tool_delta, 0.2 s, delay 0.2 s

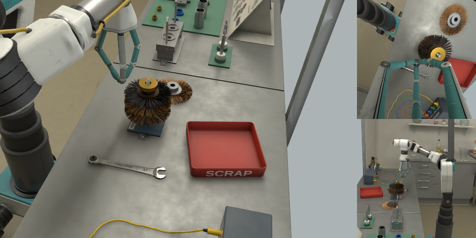R -109 573 785, 1 100 0, 96 0 -28, 12, tips 0 -12 199, 11 6 199, -11 6 199. Base. Camera 767, 5 67 74, 100 -7 0

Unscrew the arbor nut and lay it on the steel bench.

R454451583501500500488t500512496i487492494m513491494 B500500500
